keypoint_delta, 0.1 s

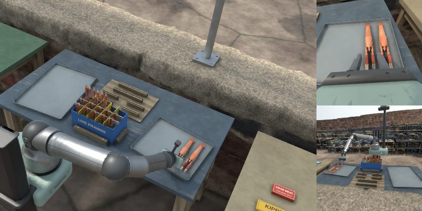R 241 1350 1123, 40 65 65, 85 0 -52, 46. Base. Camera 1401, 7 67 74, 99 -11 0

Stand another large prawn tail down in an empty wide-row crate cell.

R500519500 B500500500
